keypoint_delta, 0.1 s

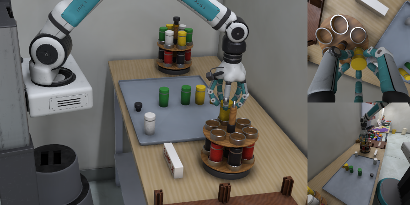R 267 659 1294, 0 100 -1, 26 1 97, 51, tips 0 -33 146, 31 -11 146, 20 27 147, -20 27 147, -32 -10 147. Base. Camera 873, 1 46 89, 100 -3 0

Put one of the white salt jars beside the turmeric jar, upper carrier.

R500491500498500497501500505t500500500i501500500m500500500r500501500l500500500 B500500500
